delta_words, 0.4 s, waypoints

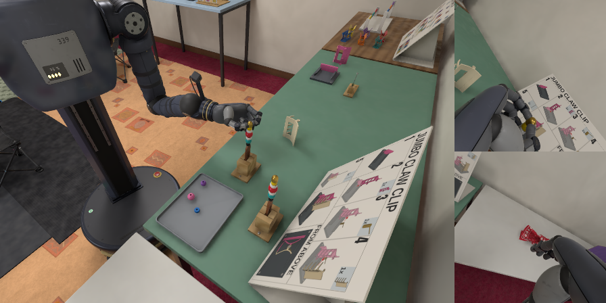R -458 200 176, 0 100 0, 63 0 -77, 96, tips 15 -12 123, 21 106 124, 4 106 125, -13 107 122, -28 104 102. L 60 401 494, 43 0 -90, -90 1 -43, 0, tips 17 -35 106, 19 -57 108, 6 -44 68, -10 -40 60, -21 -39 55. Base. Camera 584, -1 70 71, 100 1 0

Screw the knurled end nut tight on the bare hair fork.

R up 1 away 1 L near 4 cw 10 open 1t503479486i505521485m500500496r500499497l500500498 B500500500
